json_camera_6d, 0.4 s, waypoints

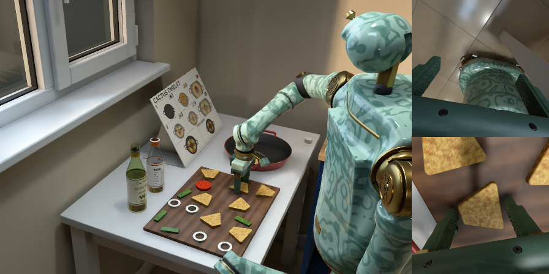R 128 174 1570, -3 88 47, -46 40 -79, 68. L 55 496 1118, -4 89 46, 4 -46 89, 110. Base. Camera 1662, 4 -89 -46
{"right": {"position": [0.128, 0.174, 1.570], "rotation": [0.886, 0.241, -0.395, -0.462, 0.401, -0.791], "gripper": 0.068}, "left": {"position": [0.055, 0.496, 1.118], "rotation": [-0.999, -0.050, 0.014, 0.036, -0.460, 0.887], "gripper": 0.110}, "base": [0.000, 0.000, 0.000]}

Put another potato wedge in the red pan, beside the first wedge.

{"right": {"position": [0.127, 0.173, 1.570], "rotation": [0.886, 0.248, -0.391, -0.462, 0.404, -0.790], "gripper": 0.047}, "left": {"position": [0.055, 0.496, 1.118], "rotation": [-0.999, -0.051, 0.014, 0.036, -0.459, 0.888], "gripper": 0.110}, "base": [0.000, 0.000, 0.000]}
